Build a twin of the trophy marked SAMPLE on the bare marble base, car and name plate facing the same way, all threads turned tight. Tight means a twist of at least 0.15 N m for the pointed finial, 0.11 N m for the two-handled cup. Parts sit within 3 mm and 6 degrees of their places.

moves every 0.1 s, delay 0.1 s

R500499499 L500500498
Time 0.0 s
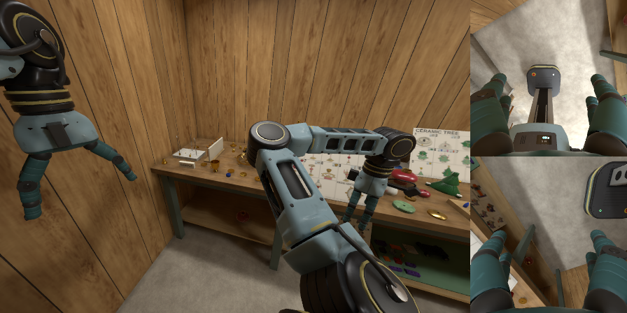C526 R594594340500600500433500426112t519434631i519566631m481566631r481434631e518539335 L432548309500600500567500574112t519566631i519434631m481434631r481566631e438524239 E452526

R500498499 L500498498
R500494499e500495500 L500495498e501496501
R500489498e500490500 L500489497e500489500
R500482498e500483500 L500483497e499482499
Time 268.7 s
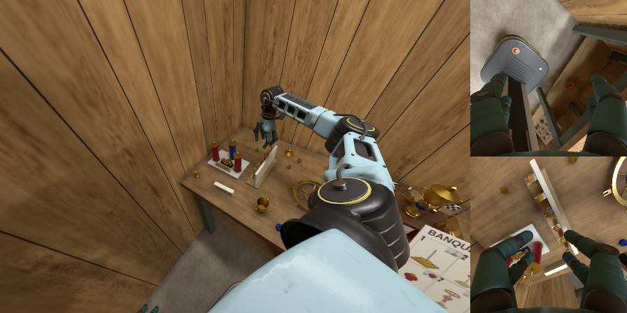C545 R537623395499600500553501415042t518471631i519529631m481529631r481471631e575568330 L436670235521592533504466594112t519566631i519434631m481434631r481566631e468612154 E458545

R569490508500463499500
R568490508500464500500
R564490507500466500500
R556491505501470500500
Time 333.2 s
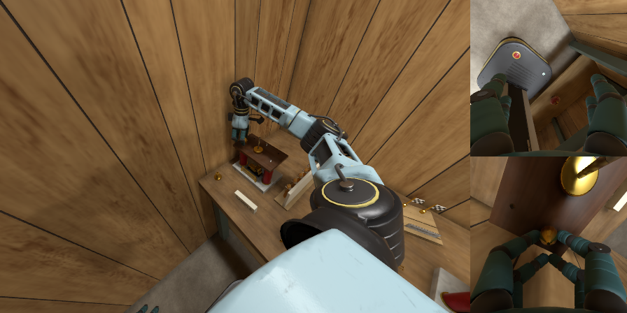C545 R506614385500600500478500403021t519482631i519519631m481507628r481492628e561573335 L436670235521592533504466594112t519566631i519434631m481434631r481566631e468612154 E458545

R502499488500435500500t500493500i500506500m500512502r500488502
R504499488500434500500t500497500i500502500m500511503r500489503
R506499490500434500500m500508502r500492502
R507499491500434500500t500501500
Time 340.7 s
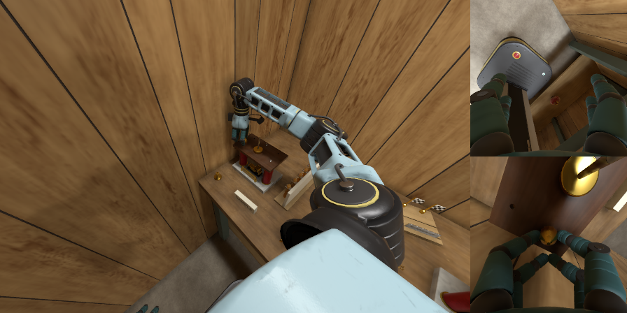C545 R506614385500600500478500402021t519482631i519519631m481506628r481492628e561573335 L436670235521592533504466594112t519566631i519434631m481434631r481566631e468612154 E458545

R502499488500435500500m500513502r500488502
R504499489500434500500t500498500i500502500m500512502r500489502
R506499490500434500500m500508502r500493502
R507499491500434500500r500496501
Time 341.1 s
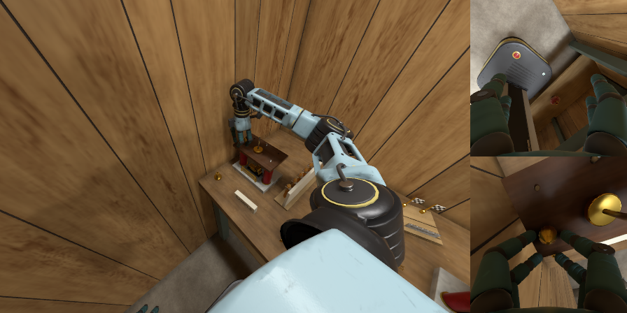C545 R506614382500600500548500412032t519476631i519524631m481518630r481481630e564572334 L436670235521592533504466594112t519566631i519434631m481434631r481566631e468612154 E458545

R508499493500438500500m500503501r500497501
R507499495500455500500
R504499497
hold
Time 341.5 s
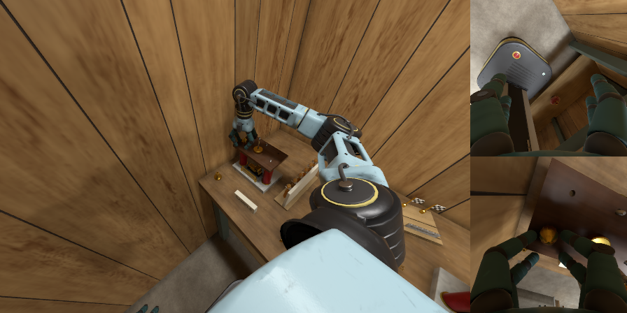C545 R508614380500600500593500464031t519476631i519524631m481523631r481477631e568570333 L436670235521592533504466594112t519566631i519434631m481434631r481566631e468612154 E458545

hold
hold
Rt500506500i500494500m500494500r500506500
R500499499t500503500i500497500m500498500r500502500
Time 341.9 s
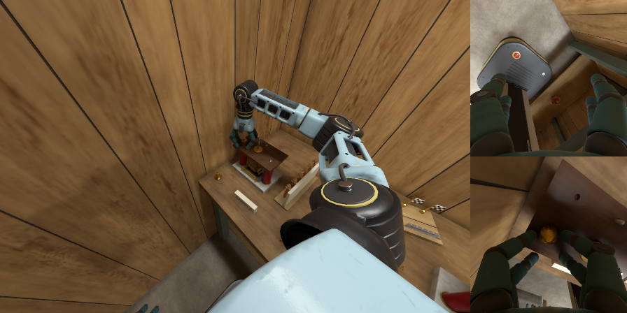C545 R509614380500600500596500471031t519477631i519523631m481523631r481477631e568570333 L436670235521592533504466594112t519566631i519434631m481434631r481566631e468612154 E458545

Rt500506498i500490497m500490497r500510497
R500500499500501500500t500505500i500495500m500495500r500505500
R499499499500502500500i500498500
R499499499500503500500t500498500i500501500m500498501r500502501
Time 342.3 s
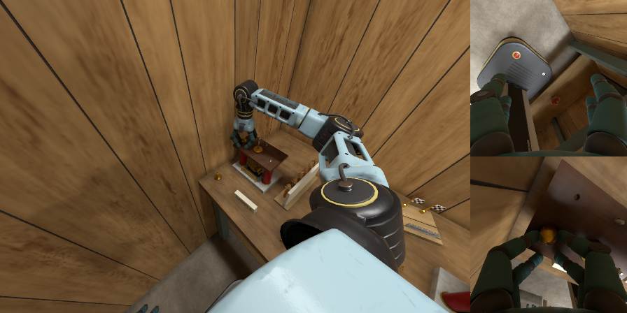C545 R509614380500600500596500471020t519482631i519518631m481515630r481484630e568570333 L436670235521592533504466594112t519566631i519434631m481434631r481566631e468612154 E458545

R499499499500506500500t500501499i500497499m500499500r500501500
R498500499500512500500t500507498i500487496m500491497r500509497
R497499500500524500500t500513495i500479492m500483492r500517492
R495499502500537500500t500515494i500477490m500481491r500519491
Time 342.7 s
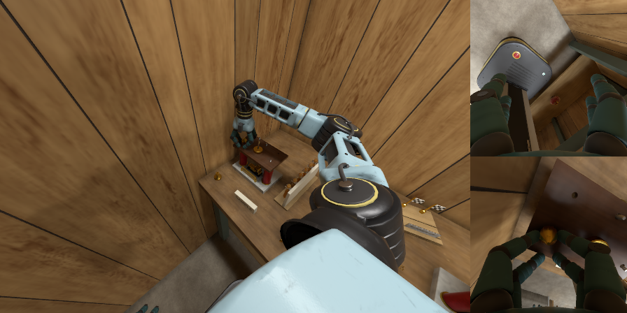C545 R508614380500600500593500462019t519483631i519518631m481511629r481489629e568570333 L436670235521592533504466594112t519566631i519434631m481434631r481566631e468612154 E458545

R493499504500552500500m500487493r500513493
R493499506500563500500t500515495i500477490
R494499508500569500500
R496499509501572500500
